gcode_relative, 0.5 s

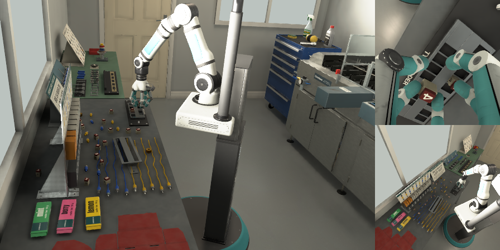R 464 -109 72, -3 7 -100, 99 15 -2, 48, tips 0 -32 146, 30 -10 147, 19 26 147, -19 26 147, -30 -10 146. Base. Camera -221 1751 883, 19 -89 -42, -97 -24 8

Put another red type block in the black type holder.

G91 G1 X1.1 Y-1.9 Z-15.4 A0.0 B0.0 C0.0 S47.1
